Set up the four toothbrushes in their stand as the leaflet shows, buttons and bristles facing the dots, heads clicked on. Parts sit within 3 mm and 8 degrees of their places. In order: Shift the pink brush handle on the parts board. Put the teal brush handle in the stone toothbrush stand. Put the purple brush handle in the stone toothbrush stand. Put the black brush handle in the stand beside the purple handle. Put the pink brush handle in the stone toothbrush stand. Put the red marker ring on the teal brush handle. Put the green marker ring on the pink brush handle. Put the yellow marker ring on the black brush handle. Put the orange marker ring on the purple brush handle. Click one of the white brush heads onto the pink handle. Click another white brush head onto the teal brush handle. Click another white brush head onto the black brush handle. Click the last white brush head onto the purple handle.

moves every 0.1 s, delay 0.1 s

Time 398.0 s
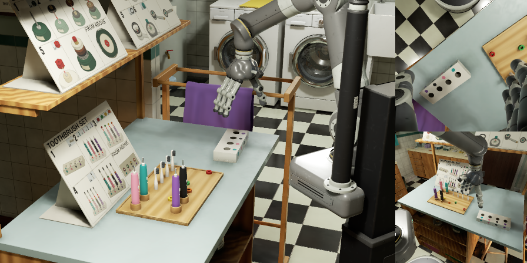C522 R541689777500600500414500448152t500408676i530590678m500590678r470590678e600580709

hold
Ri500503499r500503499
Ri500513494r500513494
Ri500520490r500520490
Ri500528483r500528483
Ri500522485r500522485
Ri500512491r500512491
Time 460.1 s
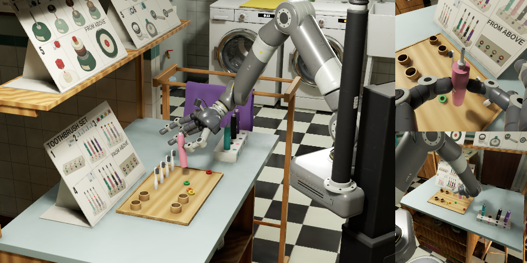C522 R488720754425552459451499587018t500476658i530595675m500518660r470596675e577605741

R507513508497502505500
R504507503
hold
hold
hold
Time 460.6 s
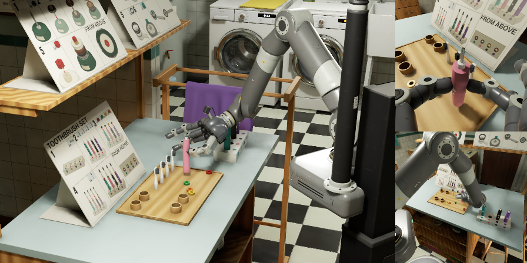C522 R490725757421545458453499588018t500476658i530595675m500518660r470595675e578610746

R500505499
R501510498
R501511498
R501509499
R500507499
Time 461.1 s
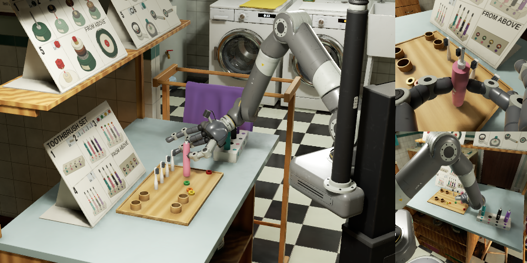C522 R490730756421545458453499588018t500476658i530595675m500518660r470595675e577612748

R500505500
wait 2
R500504500
hold
R500503500
R500502500
R500501500
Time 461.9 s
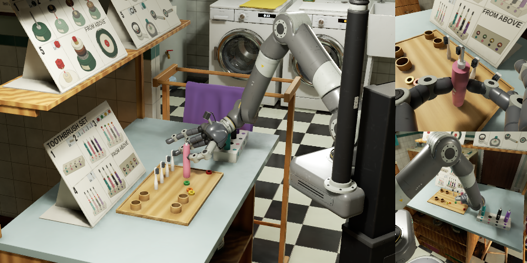C522 R490730756421545459453499588018t500476657i530595675m500518660r470595675e577613748

R500500499
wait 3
Rt500504498m500493496
R500501500t500500499m500499500
Rt500498500m500501500
Rt500497500m500502500
Rt500496500m500504500
R500500500t500492502i500508496m500510500r500508496
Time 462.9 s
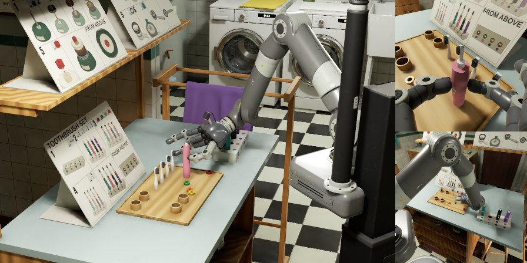C522 R490730756421546459453499588024t500473657i530595675m500520660r470595675e576613748

Rt500493501i500515492m500510500r500518490
Rt500496500i500522487r500518490
Ri500516490r500519488
Ri500512492r500513491
Ri500508493r500508493
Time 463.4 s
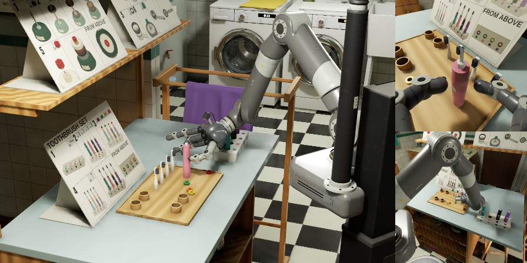C522 R490730756421546459453499588040t500467657i530618662m500530660r470621661e576613748

Ri500506495r500503497
Rr500502498
Rt500501500r500503497
hold
Rr500505496
Rr500503497
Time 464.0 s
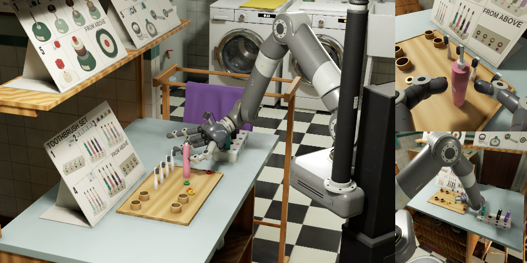C522 R490730756421546459453499588039t500468658i530625657m500530660r470620661e576613748

R501498501501499499500
R503494502502499497500r500505496
R505488503504498494500r500503497
R507482504506497490500
R507478505507497487500r500505496
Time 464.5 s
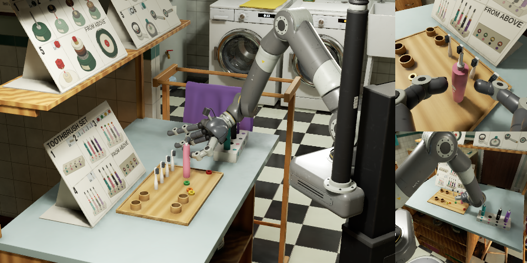C522 R493725757427555459450499587039t500468658i530624657m500530660r470619662e577606742

R505476504508496486500r500503497
R500476501509496485500
R493477497510496485500r500505496
R488480493510495485500r500503497
R485485491510496486500
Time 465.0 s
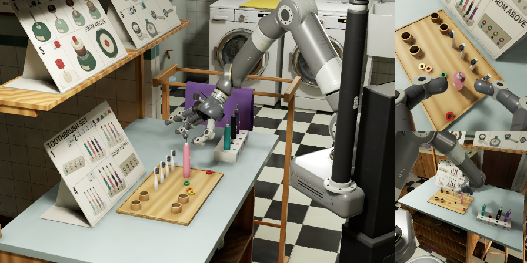C522 R492714757448578466444499583039t500468658i530624657m500530660r470621661e575595724

R484489490510496486500r500505496
R485492489510496486500r500505496
R486495490511496486500
R488497490511496486500r500503497
R488498489511496486500r500502498
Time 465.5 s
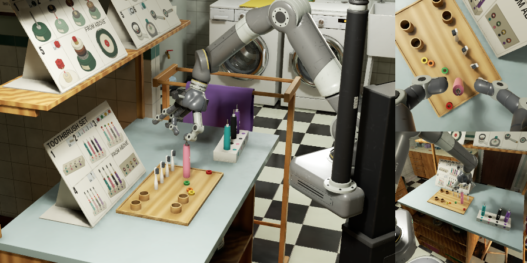C522 R485710752472594479438499579039t500468658i530624657m500530660r470623658e567594710

R488499489511496486500
R489500490511496487500e477510476
R491501490511496488500
R492501491509496490500
R495501494507497492500
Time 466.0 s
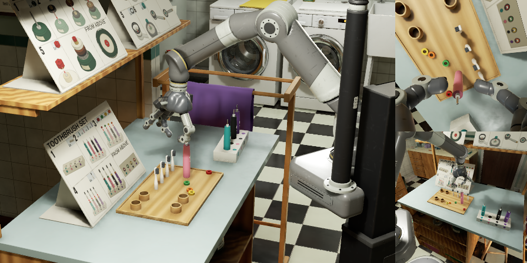C522 R480710747496600496433500574039t500468658i530624657m500530660r470625657e556598699

R497501497
hold
R500499500501500499500
hold
R500500500500500500500
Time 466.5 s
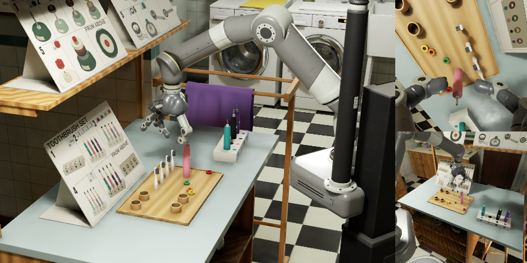C522 R479710746500600500432500573039t500468658i530624657m500530660r470625657e554600697

R503504502
R506509505
R510515508
R514522512
R517527514
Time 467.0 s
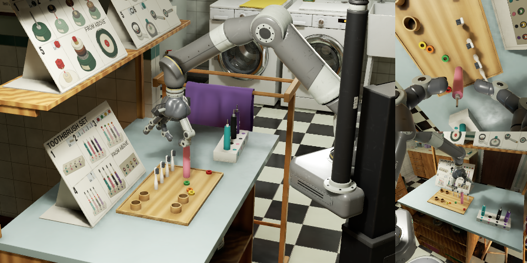C522 R484718751500600500432500573039t500468658i530624657m500530660r470625657e554600699

R518527515
R515523513
R511516508
R506509505
hold
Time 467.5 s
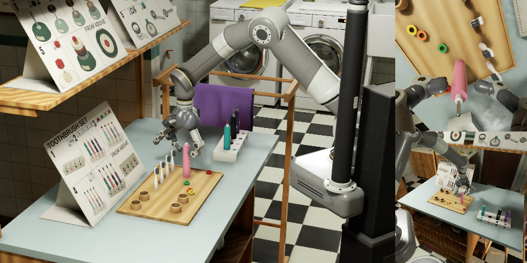C522 R490727756500600500432500573039t500468658i530624657m500530660r470625657e553602703

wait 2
Rt500505500m500495500
hold
Rm500495500
Rt500503500m500495500
Rm500495500
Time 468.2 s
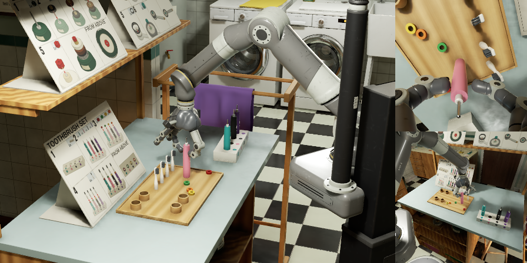C522 R490728756500600500432500573030t500472658i530624657m500525660r470625657e553602703

Rt500503500m500495500
Rt500503500m500495500
Rt500504500m500495500
Rt500500499m500498499
Rt500503497i500495504m500493496r500495504
Rt500506496i500493506m500488493r500493506
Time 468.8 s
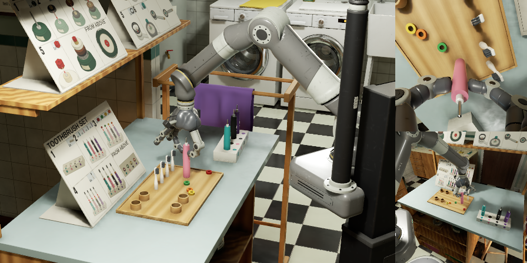C522 R490727756500600500432500573022t500474658i530624657m500520660r470625657e553602703

Rt500508496i500493506m500487493r500493506
R501499500t500509497i500492506m500487494r500492506
R501497500i500492506r500492506
R500495500i500492506m500487494r500492506
R500494500i500492505r500492505
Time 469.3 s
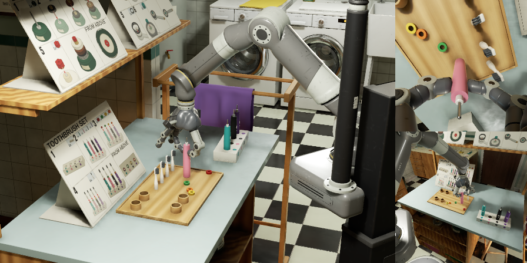C522 R490727756500600500432500573019t500476657i530613666m500518659r470613666e553602703

R501493503i500492505r500492505
R504492510i500492505r500492505
R509490520i500492504r500492504
R514488532
R518487539
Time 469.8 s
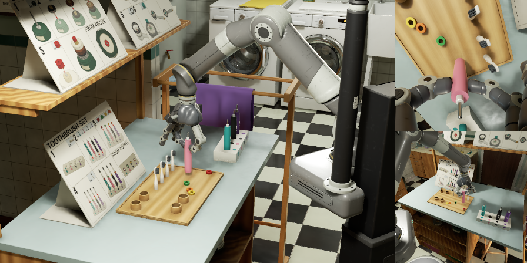C522 R493723762500600500432500573019t500476657i530600674m500518659r470600674e556601707

R519486542i500496502r500496502
R519485542500499500500
R519482541
R520480540
R520478540e506502515
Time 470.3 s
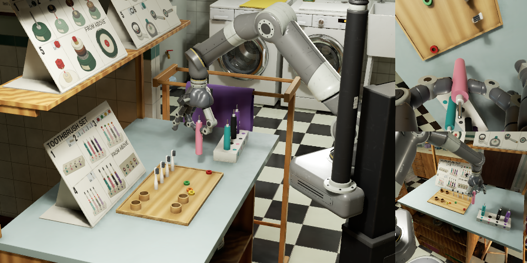C522 R504714785500600500431500573019t500476657i530595676m500518659r470596676e561601717

R521480539
R524483538
R529492536500499500500
R533504532
R534515526
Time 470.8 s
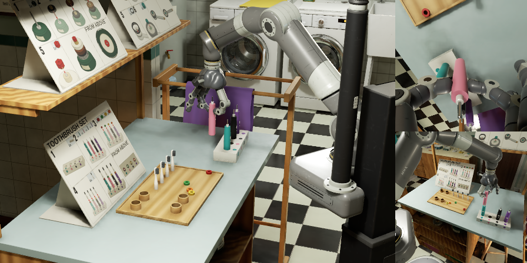C522 R518706806500600500431500572019t500476657i530595676m500518659r470595676e565603727

R533523519
R527522512
R518517507
R510510503
hold
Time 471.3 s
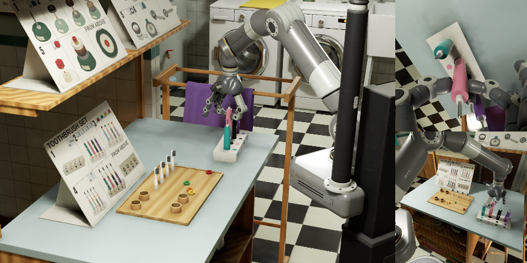C522 R532717814500600500431500572019t500476657i530595676m500518659r470595676e568604733

hold
hold
hold
R501504500
R501509499500499499500
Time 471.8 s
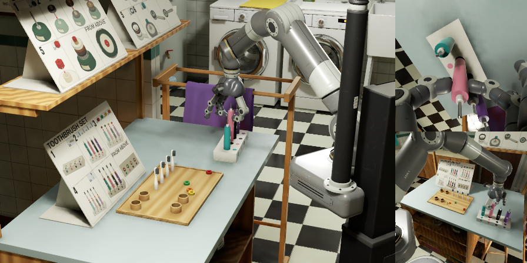C522 R532717814500600500431499572019t500476657i530595676m500518659r470595676e568604733

R501512499
R500514500
R500515500
R500516500
R500513500
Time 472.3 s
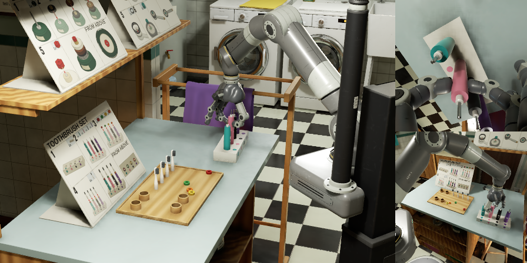C522 R533725814500600500430500572019t500476657i530595676m500518659r470595676e566608735

R500509500
hold
hold
R500502500
hold
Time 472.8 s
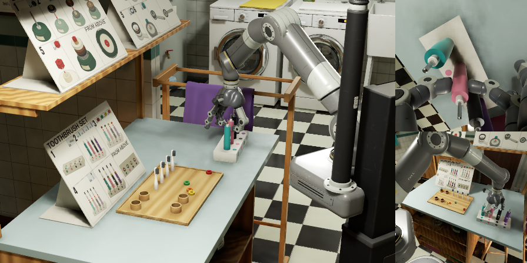C522 R533728814500600500430500572022t500475657i530595676m500520659r470596676e566608736

Rt500506498m500489496r500499500
Rt500502499m500496499r500499500
Rt500499500m500501500r500501500
Rt500498500m500502500r500501500
Rt500497500m500503500
Rt500496501m500504500
Rt500491501i500514492m500510500r500514492
Rt500493501i500519489r500517490
Rt500497500i500519488m500506500r500516490
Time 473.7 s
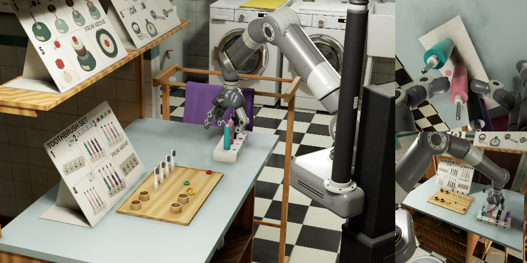C522 R533728814500600500430500572037t500468658i530606671m500528660r470606671e566609736

Ri500515489r500516489
Ri500512491r500513490
hold
R500498499i500504496r500503497
R499490498i500501499
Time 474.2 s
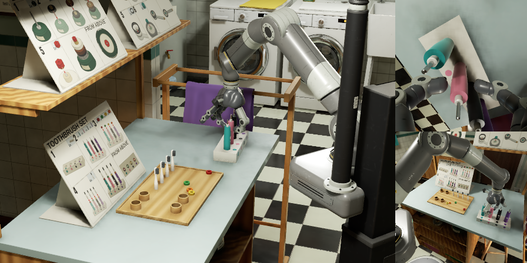C522 R533728814500600500430500572039t500468658i530624658m500530660r470620661e566608736

R497480497i500501499r500503497
R495466493501501501500i500504496e503485484
R493458488501503500500
R491463479502505500500r500503497
R491477471503507500500i500503498r500506494
